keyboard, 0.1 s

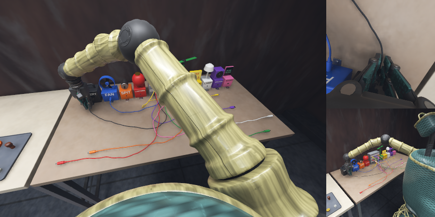R -464 548 593, -1 100 4, -98 0 -20, 11. Base. Head -13 44. Camera 589, 0 70 71, 100 0 0

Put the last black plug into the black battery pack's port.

> w3 x11
